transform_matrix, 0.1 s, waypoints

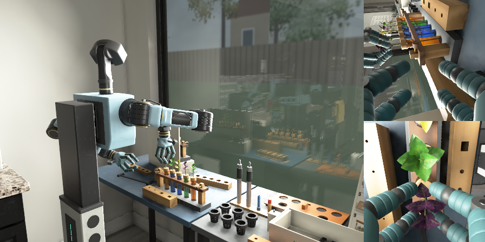R 354 -56 185, 0 -4 -100, -100 0 0, 11, tips 18 -14 130, 19 13 129, -19 14 130, -19 -13 129. L 289 151 130, 30 -92 -24, 1 26 -97, 30, tips 19 23 131, 19 -23 131, -19 -23 131, -19 23 131. Base. Camera -636 -1184 673, 69 70 -18, 71 -71 -2
right matrix: -0.002 -1.000 0.001 0.354 -0.999 0.002 -0.037 -0.056 0.037 -0.002 -0.999 0.185; gripper: 0.011; thumb: 0.018 -0.014 0.130; index: 0.019 0.013 0.129; middle: -0.019 0.014 0.130; ring: -0.019 -0.013 0.129
left matrix: -0.955 0.009 0.297 0.289 -0.284 0.259 -0.923 0.151 -0.085 -0.966 -0.245 0.130; gripper: 0.030; thumb: 0.019 0.023 0.131; index: 0.019 -0.023 0.131; middle: -0.019 -0.023 0.131; ring: -0.019 0.023 0.131
base: 0.000 0.000 0.000

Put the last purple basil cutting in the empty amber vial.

right matrix: -0.002 -1.000 0.001 0.354 -0.999 0.002 -0.038 -0.056 0.038 -0.001 -0.999 0.185; gripper: 0.020; thumb: 0.018 -0.018 0.132; index: 0.019 0.019 0.131; middle: -0.019 0.018 0.132; ring: -0.019 -0.019 0.131
left matrix: -0.955 0.009 0.297 0.289 -0.284 0.261 -0.923 0.151 -0.086 -0.965 -0.246 0.130; middle: -0.019 -0.024 0.131
base: 0.001 0.001 0.000
